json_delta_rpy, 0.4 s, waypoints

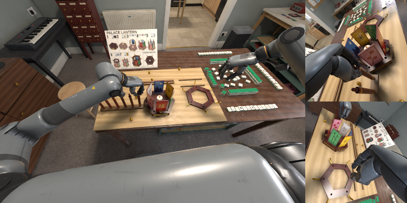R 452 -443 267, 1 0 -100, 57 82 1, 11, tips 17 33 123, 25 60 125, 6 60 124, -13 40 67. L 481 23 176, 0 0 -100, -49 87 0, 6, tips 17 -36 124, 25 -59 125, 6 -59 125, -13 -40 61. Base. Head -8 58. Camera 119 -10 647, 53 -8 -84, -14 -99 0

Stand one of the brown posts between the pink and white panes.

{"right": {"position": {"x": -0.1, "y": 0.1, "z": 0.0}, "thumb": {"thumb_x": 0.1, "thumb_y": 0.1, "thumb_z": 0.0}, "index": {"index_x": -0.4, "index_y": -0.6, "index_z": -0.1}, "middle": {"middle_x": 0.0, "middle_y": -0.6, "middle_z": 0.0}, "ring": {"ring_x": -0.2, "ring_y": -0.2, "ring_z": 0.1}}, "left": {"position": {"x": 0.1, "y": -1.0, "z": 21.3}, "rotation": {"roll": 0.0, "pitch": 0.0, "yaw": -0.1}, "grip": 0.00, "thumb": {"thumb_x": 2.9, "thumb_y": -19.9, "thumb_z": -7.6}, "index": {"index_x": -1.0, "index_y": 10.4, "index_z": -3.8}, "middle": {"middle_x": 0.0, "middle_y": 9.3, "middle_z": -4.6}, "ring": {"ring_x": 0.0, "ring_y": -1.0, "ring_z": -3.5}}}
